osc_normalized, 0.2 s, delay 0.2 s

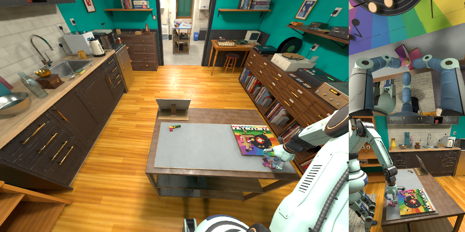R 369 -381 853, 0 0 -100, -72 -69 0, 25, tips 0 -21 133, 18 11 132, -18 10 132. Base. Camera 50 213 1563, 70 2 -72, 3 -100 0

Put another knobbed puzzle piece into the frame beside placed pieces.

[-0.001, 0.000, -0.002, 0.000, 0.000, 0.000, 0.64, 0.000, 0.000, 0.000, 0.000, 0.000, 0.000, 0.000, 0.000, 0.000, 0.000, 0.000, 0.000]
